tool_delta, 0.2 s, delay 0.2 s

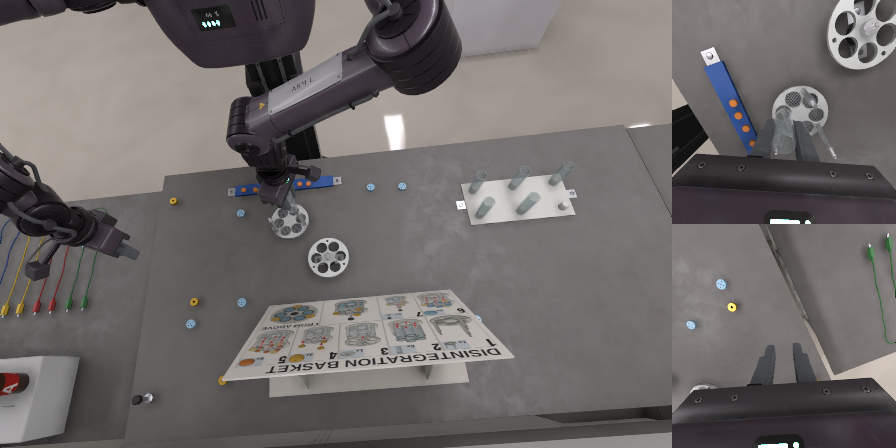R -500 634 225, 0 100 0, -95 0 31, 23. L -177 715 375, 0 100 0, -31 0 -95, 25. Base. Camera 790, -8 92 39, 100 9 0

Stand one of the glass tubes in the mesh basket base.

R499500500 L500498521500500500495 B500500500
